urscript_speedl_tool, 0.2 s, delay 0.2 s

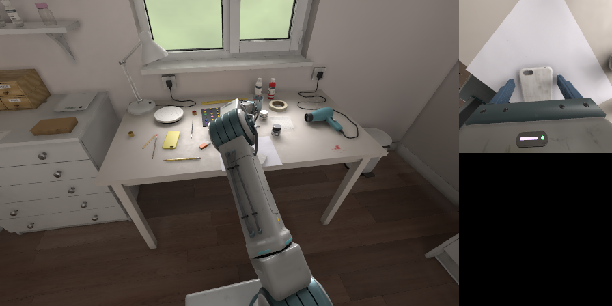R 68 650 727, -1 100 -1, 48 1 88, 89. Base. Head -11 42. Camera 1420, 0 67 74, 100 0 0

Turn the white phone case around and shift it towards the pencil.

speedl(in_tool([0.001, -0.002, 0.015, 0.00, 0.00, 0.00]), a=5)
rq_move(49)
set_base([0.000, 0.000, 0.00])
set_head([0.00, 0.00])
